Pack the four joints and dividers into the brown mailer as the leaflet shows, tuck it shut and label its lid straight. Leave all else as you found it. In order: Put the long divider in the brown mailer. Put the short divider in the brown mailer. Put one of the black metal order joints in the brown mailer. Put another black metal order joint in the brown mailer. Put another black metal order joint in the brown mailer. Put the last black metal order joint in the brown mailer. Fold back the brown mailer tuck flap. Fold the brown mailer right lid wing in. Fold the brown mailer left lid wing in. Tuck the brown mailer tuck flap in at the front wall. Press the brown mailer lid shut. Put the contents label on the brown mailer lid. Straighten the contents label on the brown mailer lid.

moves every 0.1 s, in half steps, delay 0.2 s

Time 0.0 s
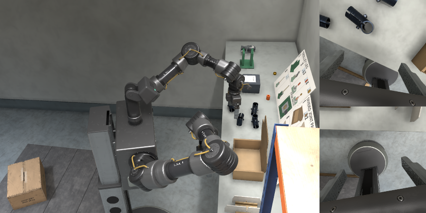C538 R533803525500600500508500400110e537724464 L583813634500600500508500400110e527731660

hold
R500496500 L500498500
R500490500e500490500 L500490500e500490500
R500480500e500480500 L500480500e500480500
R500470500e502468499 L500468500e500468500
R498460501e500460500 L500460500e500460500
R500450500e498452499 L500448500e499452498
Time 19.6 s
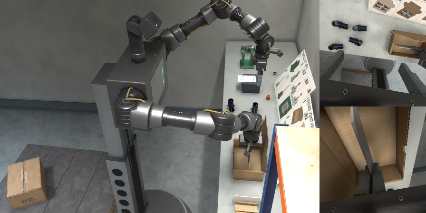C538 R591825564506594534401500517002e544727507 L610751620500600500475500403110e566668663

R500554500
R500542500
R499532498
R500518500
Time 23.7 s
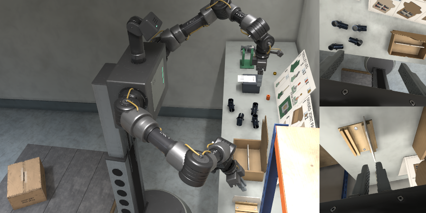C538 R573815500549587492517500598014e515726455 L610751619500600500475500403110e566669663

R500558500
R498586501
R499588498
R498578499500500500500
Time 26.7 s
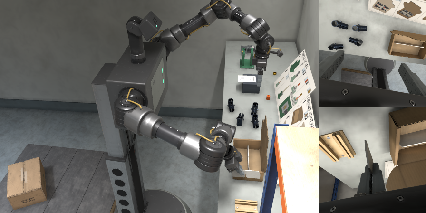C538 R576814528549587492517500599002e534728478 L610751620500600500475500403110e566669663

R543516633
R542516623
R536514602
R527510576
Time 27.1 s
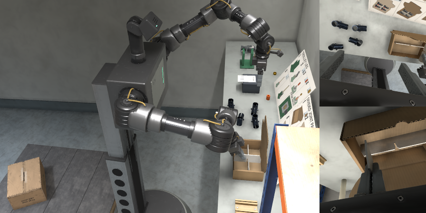C538 R585818556549587491518500598002e543732504 L610751619500600500475500403110e566669663

R514506542
R504502515
hold
hold
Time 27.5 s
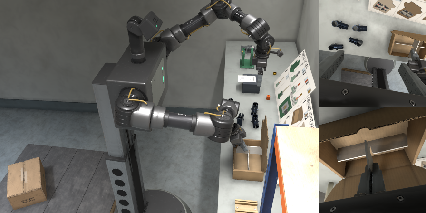C538 R587819564549587491517500598002e544734514 L610751620500600500475500403110e566669663

hold
R501522498
R501542496
R498556494500498500500
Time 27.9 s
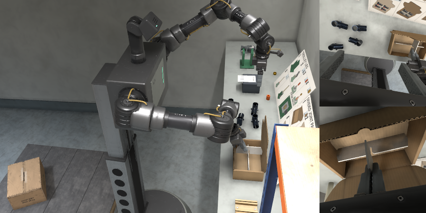C538 R587821563549587491517500598002e544735514 L610751620500600500475500403110e566669663

R499550498
R499548498e494524508
R500544500
R498542501
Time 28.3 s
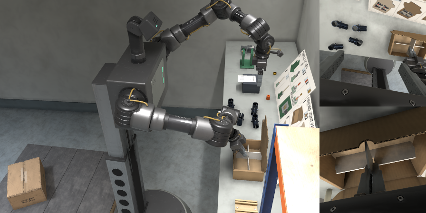C538 R587831563549587492517500599002e542741514 L610751619500600500475500403110e566669663

R498534501
R500520500
hold
hold
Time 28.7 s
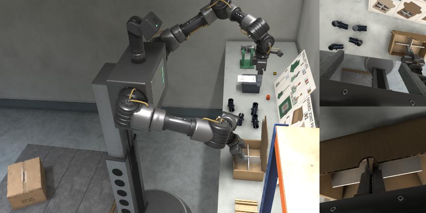C538 R587837563549587492517500599002e541745515 L610751620500600500475500403110e566669663

hold
hold
hold
hold
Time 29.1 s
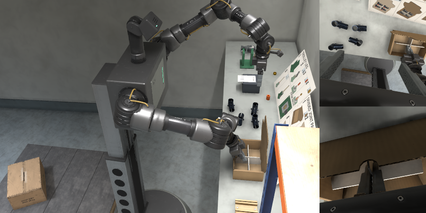C538 R587837563549587492516500599002e541745515 L610751620500600500475500403110e566669663

R500500500500500500512 L493520521500512500460
R500496500 L486544545500526500460
R500470500 L475574575500542500460
R501442502502502499500 L471588591500550500460
R500420492519510501500 L465600601500556500461e496560601
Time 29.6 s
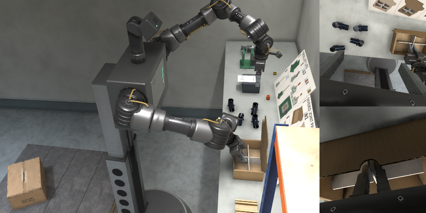C538 R587835562549587492516500599014e542744515 L607758626500600500461500408089e566672670

R499420480538518502500 L466602603500558500500e492572606
R500432463556524501500 L465600599500560500500e487580603
R499446459566528500500 L466600596500560500500e481582597
R498456455573530501500 L467600598500558500500e475580590
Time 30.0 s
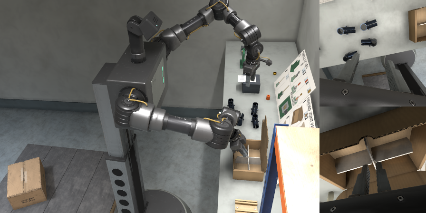C538 R587822561549587502524485596014e541737499 L602775644500600500434500425050e565684690

R499458459574530505500 L465600601500558500500e468584588
R499458459574528511500 L466600603500558500500e462578581
R499458459574526519500 L464602603500558500500e457582576
R499458457574524521500 L467598600499556498500e453574569
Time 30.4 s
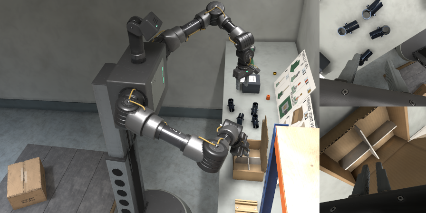C538 R587814553550581531541446574014e527741472 L596794662500600500410500456050e559700706

R498458455575522525500 L470594593501554498500e452574561
R496456455572520528500 L475574575501546498500
R496456454571516532500 L480554555502534499500
R497454453570512537500 L490528532500518500500
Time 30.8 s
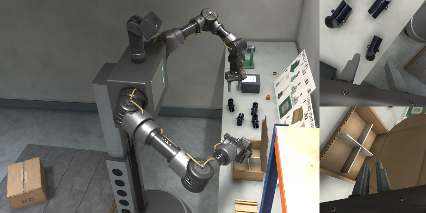C538 R587806545547567558560428535014e512746458 L590812681500600500400500490050e551713718

R495458452567508542500
R496456454566506544500
R496454454564504545500 L501500498500500500500
R496454454563498549500
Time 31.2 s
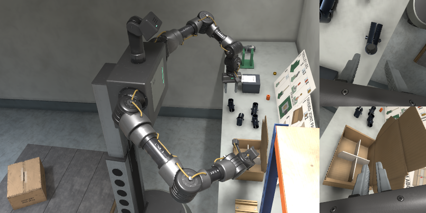C538 R586796535537543583580441495014e504749453 L588818686500600500400500502050e549715720

R493454452560492552500
R494456454556490551500
R494458456551488548500 L500500500
R494464464542490540500
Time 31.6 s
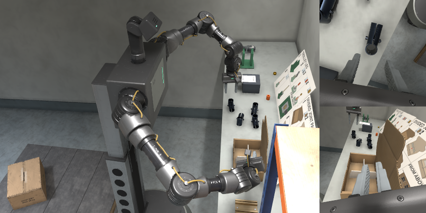C538 R585788527526521594594470481014e503752454 L588818686500600500400500502050e549715719

R497472474533492528500
R498486486519496516500
R499494496
hold
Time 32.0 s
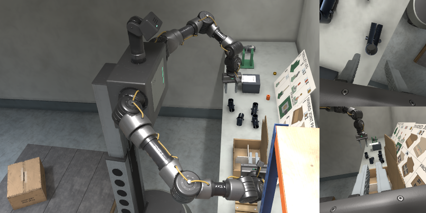C538 R584782520518500598598500482014e506753457 L588818686500600500400500502050e549715719

hold
hold
hold
L502524499
L504550499500502500500e509532489
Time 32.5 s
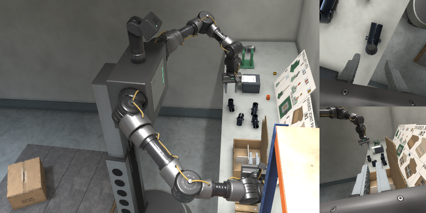C538 R584782520517500598598500483014e506753457 L588818686500600500400500502050e549715719

L504574499e514546484
L504578499
L502568499
L500552500
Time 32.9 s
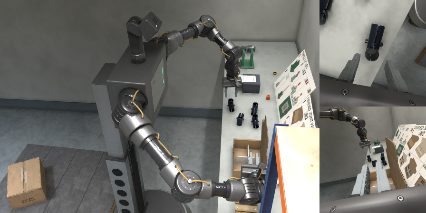C538 R584782521517500598598500483014e506753457 L589831686500600500400500503050e552722717

L498528501
hold
L500500500
R500500500
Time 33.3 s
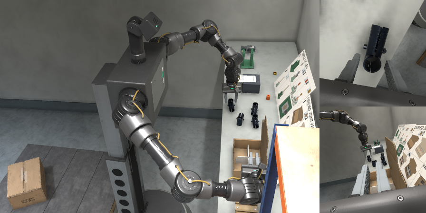C538 R584782520517500598598500483014e506753457 L589836686500600500400500503050e553726715

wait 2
L500500500500500500460
L500500500500500500460
L500500500500500500460
L499500498500500500467
